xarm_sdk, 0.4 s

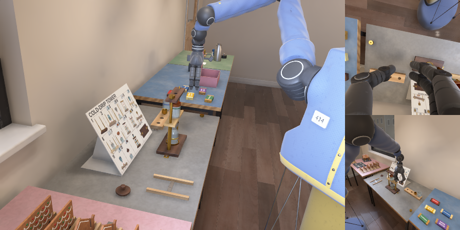R 217 -747 274, 0 1 -100, 57 82 1, 34, tips 0 -29 176, 15 28 178, -15 28 178. Base. Camera 1035 493 744, -45 -80 -40, -88 47 6
arm.set_servo_cartesian([216.8, -747.0, 274.3, 179.4, -0.2, 145.3])
arm.set_gripper_position(192)
arm.move_thumb(0.0, -29.0, 176.3)
arm.move_index(15.2, 27.8, 178.3)
arm.move_middle(-15.2, 28.0, 178.2)
base.move(0.0, 0.0, 0.0)

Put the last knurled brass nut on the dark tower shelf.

arm.set_servo_cartesian([150.4, -802.0, 194.0, 180.0, 0.0, 175.3])
arm.set_gripper_position(193)
arm.move_thumb(0.0, -29.0, 176.2)
arm.move_index(15.2, 27.9, 178.2)
arm.move_middle(-15.2, 28.2, 178.2)
